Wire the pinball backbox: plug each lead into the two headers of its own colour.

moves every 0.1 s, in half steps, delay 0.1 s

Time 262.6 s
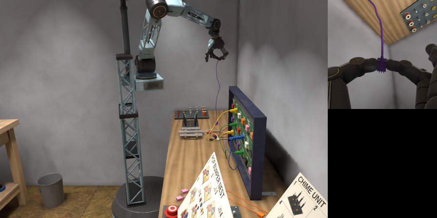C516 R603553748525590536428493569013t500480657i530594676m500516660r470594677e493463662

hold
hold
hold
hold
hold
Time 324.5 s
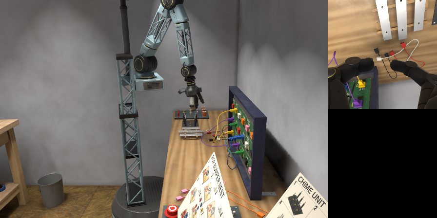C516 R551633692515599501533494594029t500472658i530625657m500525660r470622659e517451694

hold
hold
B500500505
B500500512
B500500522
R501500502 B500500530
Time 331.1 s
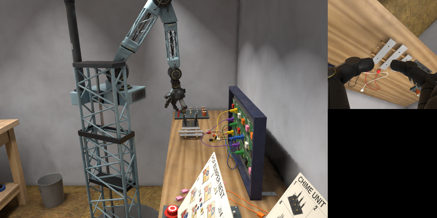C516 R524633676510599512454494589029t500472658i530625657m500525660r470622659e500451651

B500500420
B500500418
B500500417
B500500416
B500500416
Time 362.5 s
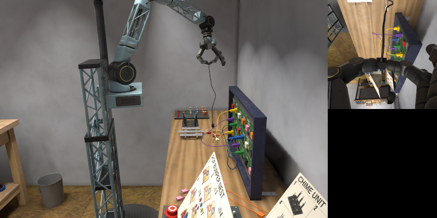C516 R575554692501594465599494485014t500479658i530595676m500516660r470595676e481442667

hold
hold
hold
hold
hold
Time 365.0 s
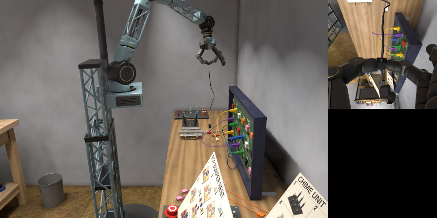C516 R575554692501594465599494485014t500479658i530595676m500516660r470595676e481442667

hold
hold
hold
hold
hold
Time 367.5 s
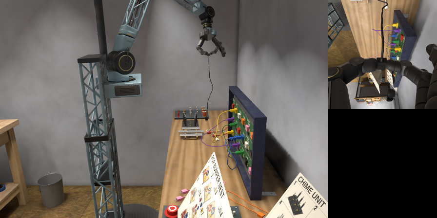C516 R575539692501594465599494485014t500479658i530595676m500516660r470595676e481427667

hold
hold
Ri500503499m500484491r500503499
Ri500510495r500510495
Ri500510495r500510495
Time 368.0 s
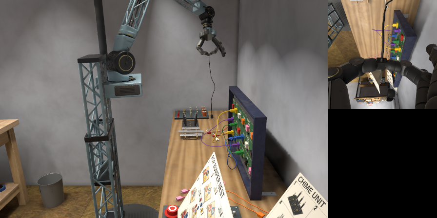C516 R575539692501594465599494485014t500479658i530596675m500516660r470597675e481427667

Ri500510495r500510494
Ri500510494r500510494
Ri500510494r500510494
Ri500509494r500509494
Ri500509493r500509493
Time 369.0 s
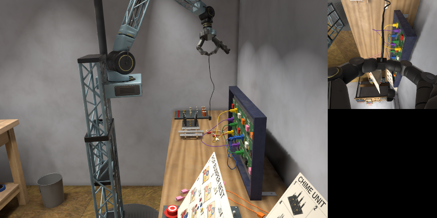C516 R575539692501594465599494485014t500479658i530622659m500516660r470623658e481427667

hold
hold
hold
hold
hold
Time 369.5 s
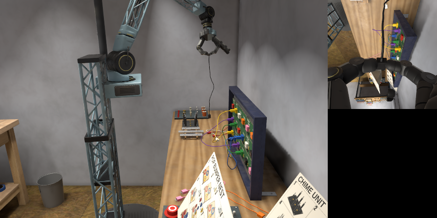C516 R575539692501594465599494485014t500479658i530622659m500516660r470623658e481427667

R495500493506498500500
R488502488513494499500
R472504469517484499500
R456506453520476500500
R441506438520468500500
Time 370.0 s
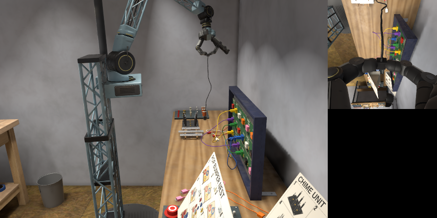C516 R571540689503596473600495492014t500479658i530622659m500516660r470623659e473423659

R435506428520462500500
R435506423519460503500
R442506418518460506500
R457504414518460506500
R470502408518460506500
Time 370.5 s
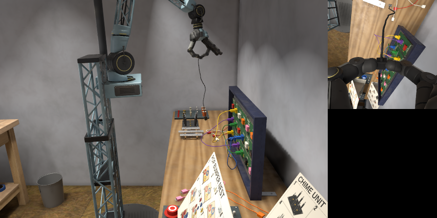C516 R556542670507599491597495525014t500479658i530622659m500516660r470623659e454416643

R481500404510460504500
R484500400503460503500
R486500400499460503500
R487500397499460503500
R488502399499460503500
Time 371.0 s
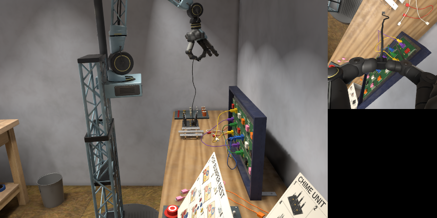C516 R551542646506600500582495557014t500479658i530622659m500516660r470623659e447415637

R486504400498460501500
R484510400498460501500
R482516401498460501500
R482520401498460501500
R482522401498460501500
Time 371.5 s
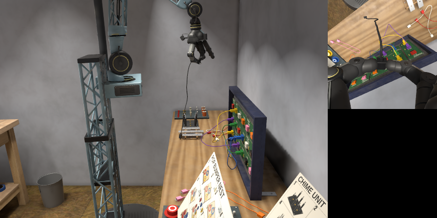C516 R546544620505600502557496582014t500479658i530622659m500516660r470623659e446415634

R482522401497460499500
R480524402497460499500
R479524403498460501500
R479524405498460501500
R478522407498466501500
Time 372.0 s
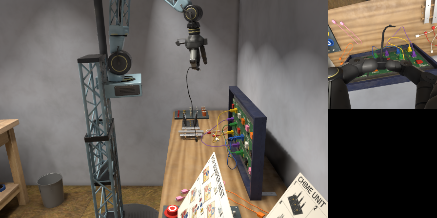C516 R541550595504600503524496597014t500479658i530622659m500516660r470623659e452416632

R479522413497472499500
R476522421497482499500
R470524430498490501500
R469524437
R471526443
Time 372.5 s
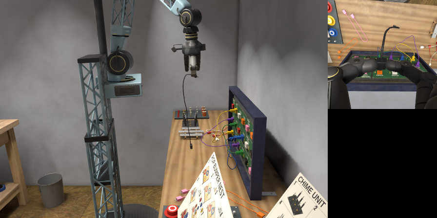C516 R534556575503600504506496600014t500479658i530622659m500516660r470623659e459417628

R476534454
R482546467
R490558481497500499500
R497566493498500496500
R499572498499502492500e545514488
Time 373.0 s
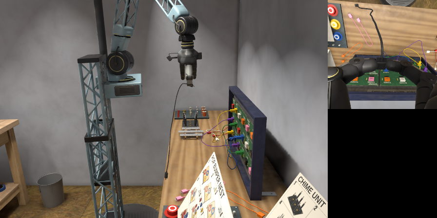C516 R529567566504600503506497600014t500479658i530622659m500516660r470623659e469420624

R504574500498502486500e542514482
R510576502497500484500
R519580505499500481500
R526578506499500483500
R530572505497500484500
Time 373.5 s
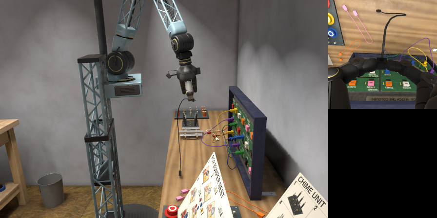C516 R532587566516599502506497600014t500479658i530622659m500516660r470623659e480425615

R531562506498500486500
R522548506499500487500
R517530504501500491500
R514520503500500494500
R514520503500500494500
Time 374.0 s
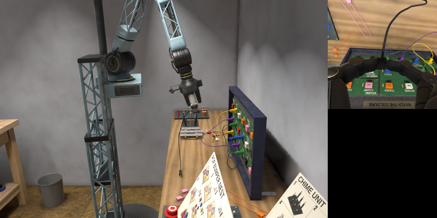C516 R538600567525597501506497600014t500479658i530622659m500516660r470623659e484429602

R512522502500500494500
R512520502501500493500
R512522503
R513520501500500496500
R516526502500500494500
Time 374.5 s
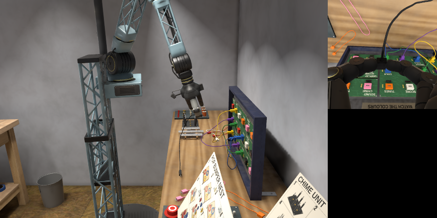C516 R541605568529596501506497600014t500479658i530622659m500516660r470623659e480434587

R517532499501500491500
R516536497501500491500
R518538497501500491500
R522538500501500491500e477554410
R527552493501500491500e496566413
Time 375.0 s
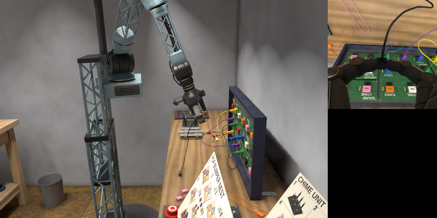C516 R545614568534594501506497600014t500479658i530622659m500516660r470623659e475445565

R534572483499500492500e523580416
R541590474e546592424
R544598466e560592442
R545600463e567590459
R544600464e568590465
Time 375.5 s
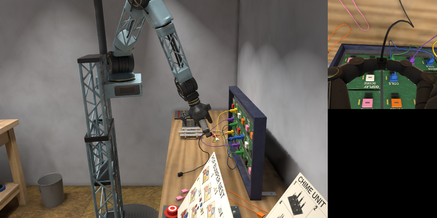C516 R555634562538592501506497600014t500479658i530622659m500516660r470623659e486466548

R544598464e563590469
R544596464e556592472
R545588468e550586479
R550572475e545572488
R554552484e543554499
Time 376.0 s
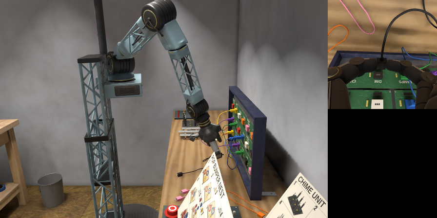C516 R566658553538592501506497600014t500479658i530622659m500516660r470623659e500488542

R558532493e545536514
R556518500e544520523
R553510502e541514524
R539506501e529510518
R524504501e517506510
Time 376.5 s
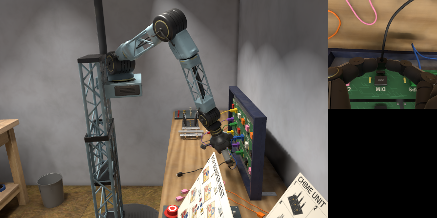C516 R580665552538592500506497600014t500479658i530622659m500516660r470623659e510495546

R512502502e509504505
R504502500e503502501
hold
hold
hold
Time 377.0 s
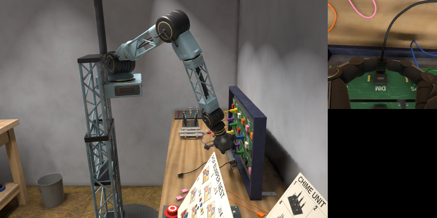C516 R582666552538592500506497600014t500479658i530622659m500516660r470623659e511495546

hold
hold
R511494500502498499500
R520490500504498498500
R526488500504498498500
R526490500504498498500
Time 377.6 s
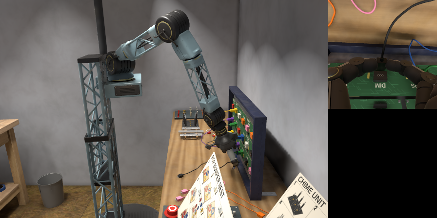C516 R585664552539592502505496600014t500479658i530622659m500516660r470623659e511495546

R523494499
R519498499
R515500500
R511500500
R511500500
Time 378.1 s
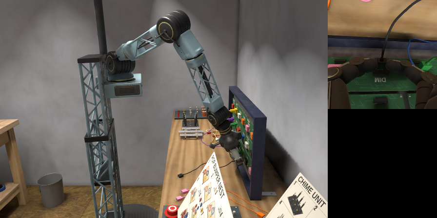C516 R589663551540592504504494600014t500479658i530623659m500516660r470623659e512496547

R511500500
R511502500
R513502499
hold
hold
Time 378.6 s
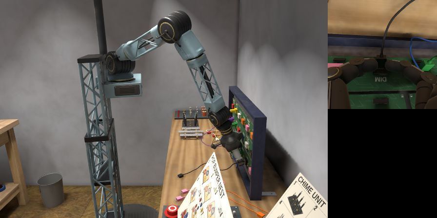C516 R591663551540592504504494600012t500479658i530623658m500515659r470623659e513496548

R504500500
hold
hold
R498500501
R487500501500500500500
R473500503
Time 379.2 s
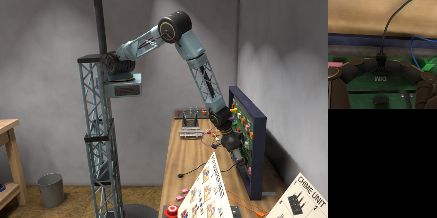C516 R590663551540592504504494600012t500479658i530623658m500515659r470623659e513496547

R458500504
R449502508
R442508511501500502500
R444520521502500506500
R449534534504500509500
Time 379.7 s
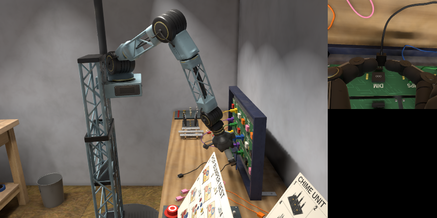C516 R578665554539592504504494600012t500479658i530623658m500515659r470623659e507495543

R459548546505502513500
R461554551506502515500
R467554546506502515500
R472550538505500513500
R484544524
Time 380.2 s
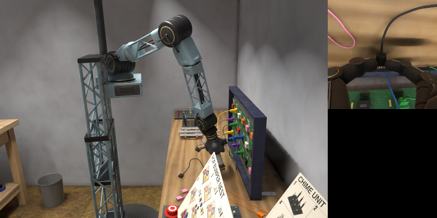C516 R569678565529595508506490599012t500479658i530623659m500515659r470623659e515502547

R490538513502500504500
R498530505
R501524502
R500518500
R500510500
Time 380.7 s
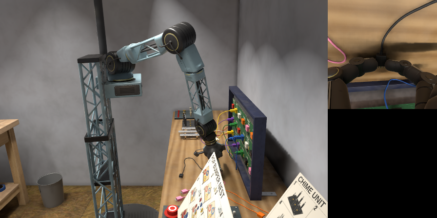C516 R567685567527596509506489599012t500479658i530623659m500515659r470623659e517508546

R500504500
hold
hold
Rt500505497i500502498m500492496r500502498
Rt500499500i500499500m500499500r500499500
Ri500500501m500501500r500499500
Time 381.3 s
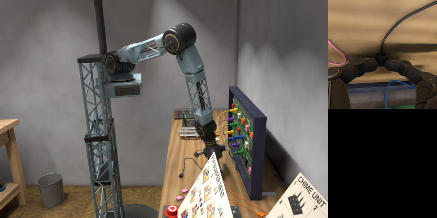C516 R567686567527596509506489599012t500479658i530623658m500515659r470622659e518509547

R502502499t500499500
Rt500498500m500502500r500504497
Rm500502500
Rt500495500i500501499m500506500r500506495
Rt500494500m500509500r500505496
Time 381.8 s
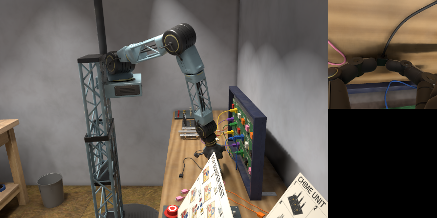C516 R567686567527596509506489599018t500477658i530623659m500518659r470621661e518509546

Rt500496500i500502499
hold
Rr500502498
hold
Rr500503497
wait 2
R501502502
hold
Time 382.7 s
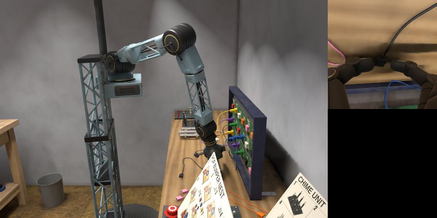C516 R567686567527596509506489599029t500473658i530624657m500525660r470622659e518509546

hold
hold
R500500500497506499500
R500502500496512495500
R498502501494518492500e480512478
R497504499493522488500
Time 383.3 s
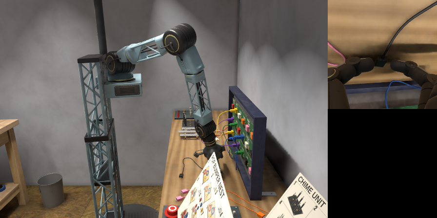C516 R568686567529595506511491599029t500473658i530624657m500525660r470622659e516510545

R498504501493524488500
R498506501493522488500
R498506501494514492500
R497508499497506497500
hold
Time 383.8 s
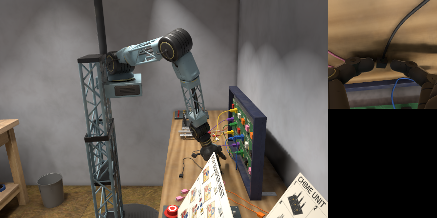C516 R567687566538593495527494596029t500473658i530624657m500525660r470622659e513516540

hold
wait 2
R500502500
hold
R500504500
R501504502
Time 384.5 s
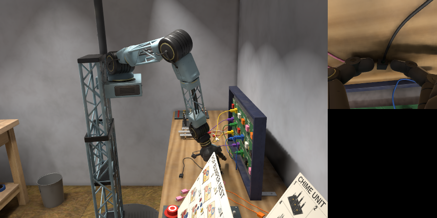C516 R567688567537593495527495596029t500473658i530624657m500525660r470622659e513516540

R501506502
R500500500
hold
hold
hold
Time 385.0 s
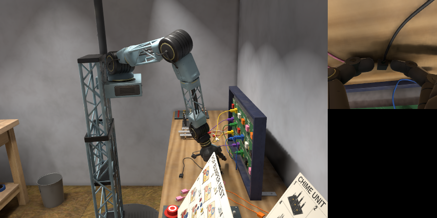C516 R567688567537593495527495596029t500473658i530624657m500525660r470622659e513516540

R501500502
hold
Rt500503500m500498500r500503497
Rt500505500m500496500
hold
Rt500504500m500496500r500503497
Rt500503500m500496500
Rm500496500
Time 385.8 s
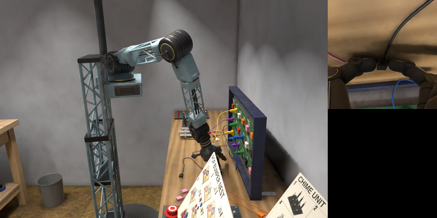C516 R567688567537593495527495596020t500477658i530624657m500521660r470621660e513516540

Rt500503500m500496500
Rt500499500m500499500
Rt500501498i500496503m500497498r500501499
Ri500493506r500496503
Rt500503499i500493506m500495498r500494505
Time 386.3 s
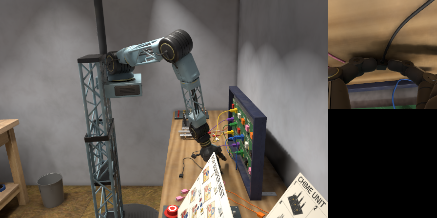C516 R567688567537593495527495596017t500478658i530623659m500519660r470620661e513516540

Ri500492506r500495504
Ri500492506r500497502
Rt500503499i500492506
Ri500492506r500498501
R502500499497500499500t500505498m500493497r500497502
